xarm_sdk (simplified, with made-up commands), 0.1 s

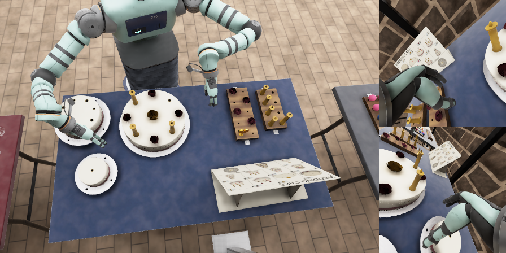R 550 -363 194, -7 11 -99, 81 59 1, 81, tips 13 -10 103, 18 89 104, 3 90 105. L 545 143 194, 0 0 -100, -100 1 0, 40, tips 13 -13 105, 18 -65 106, 3 -65 105. Base. Camera 991 -172 1117, -35 19 -92, 37 93 5
right.set_servo_cartesian([550.4, -363.2, 194.5, 179.6, -7.4, 126.3])
right.set_gripper_position(850)
right.move_thumb(12.7, -10.4, 103.3)
right.move_index(17.8, 89.0, 104.3)
right.move_middle(3.4, 89.6, 105.3)
left.set_servo_cartesian([545.4, 142.8, 194.2, 179.8, -0.3, -90.5])
left.set_gripper_position(423)
left.move_thumb(12.5, -12.8, 104.8)
left.move_index(17.9, -65.4, 105.7)
left.move_middle(2.9, -65.5, 105.4)
base.move(0.0, 0.0, 0.0)

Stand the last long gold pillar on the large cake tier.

right.set_servo_cartesian([550.1, -363.1, 194.3, 179.7, -7.3, 126.3])
right.move_thumb(12.6, -10.3, 103.3)
left.set_servo_cartesian([568.9, 192.3, 190.7, 180.1, 0.1, -88.5])
left.set_gripper_position(426)
left.move_thumb(12.7, -12.2, 104.8)
left.move_index(17.9, -65.5, 105.7)
left.move_middle(3.0, -65.5, 105.4)
base.move(-0.1, 0.0, 0.0)
